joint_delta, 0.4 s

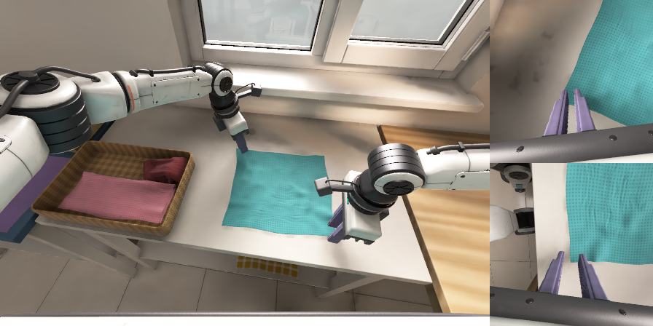R joints 92 56 -116 130 74 -71 1, 325 -220 793, 0 0 -100, 97 -26 0, 28. L joints 85 6 -106 52 102 -61 -23, 602 7 796, 10 -22 -97, -91 -41 0, 12. Torso joints 335. Base. Head 0 52. Camera 145 0 1297, 61 0 -79, 0 -100 0

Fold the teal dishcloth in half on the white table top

R533509520503547476462512 L573603460776457505607527 B500500500 E500500
